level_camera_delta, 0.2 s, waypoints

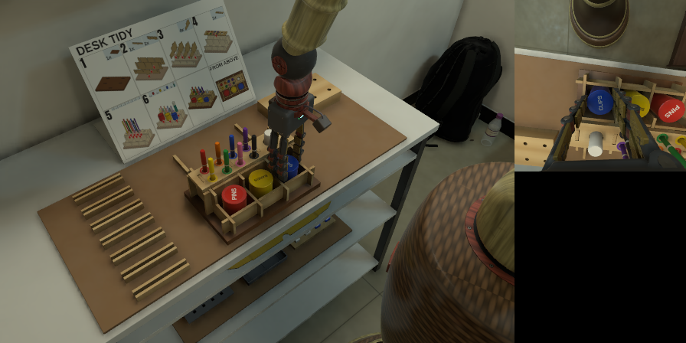R 62 736 703, 0 100 0, -68 0 -74, 52. Base. Camera 1604, -1 74 68, 100 1 0

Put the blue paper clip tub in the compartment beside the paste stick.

R500503500500500500515 B500500500
